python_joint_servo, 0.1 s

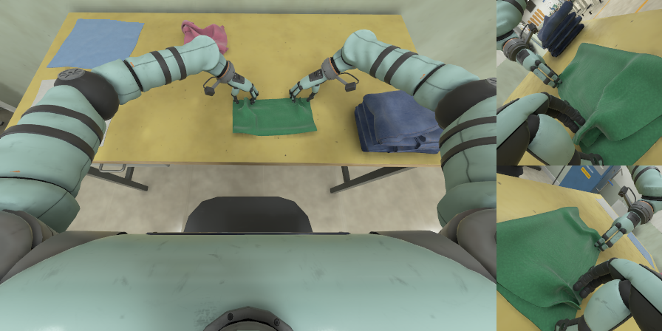R joints 69 51 -71 65 143 -71 -60, 558 -198 818, 0 3 -100, -3 100 3, 41, tips 13 12 104, 18 66 105, 3 66 105. L joints 75 33 -74 67 124 -58 -39, 549 12 817, 0 -3 -100, -2 100 -3, 41, tips 13 -12 104, 18 -66 105, 3 -66 105. Torso joints 229. Base. Head 0 63. Camera 127 -1 1324, 32 0 -95, 0 -100 0
right.servo_j([1.205, 0.897, -1.241, 1.141, 2.489, -1.247, -1.046])
right.gripper.move(0.041)
right.move_thumb(0.013, 0.012, 0.104)
right.move_index(0.018, 0.066, 0.105)
right.move_middle(0.003, 0.066, 0.105)
left.servo_j([1.308, 0.571, -1.283, 1.168, 2.161, -1.007, -0.683])
left.gripper.move(0.041)
left.move_thumb(0.013, -0.012, 0.104)
left.move_index(0.018, -0.066, 0.105)
left.move_middle(0.003, -0.066, 0.105)
torso.move(0.229)
base.move(0.000, 0.000, 0.000)
head.move(-0.001, 1.100)

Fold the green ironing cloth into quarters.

right.servo_j([1.203, 0.900, -1.237, 1.134, 2.494, -1.255, -1.050])
right.gripper.move(0.040)
right.move_middle(0.003, 0.066, 0.106)
left.servo_j([1.307, 0.576, -1.281, 1.169, 2.164, -1.011, -0.687])
left.move_thumb(0.012, -0.013, 0.104)
left.move_middle(0.003, -0.065, 0.105)
head.move(-0.002, 1.099)
